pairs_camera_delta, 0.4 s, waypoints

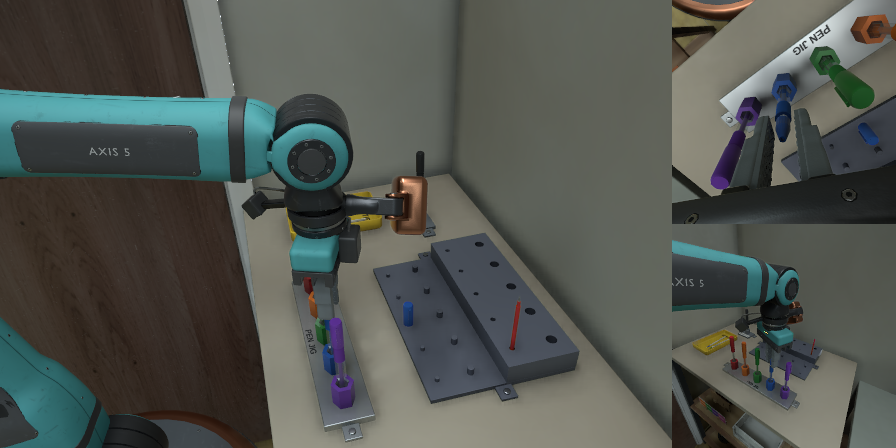R -10 101 687, 7 83 55, 18 -55 81, 19. Camera 597, -8 -83 -56

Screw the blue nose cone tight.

position x=+0 y=+1 z=-1 rotation rx=-4.6 ry=-51.4 rz=-34.6
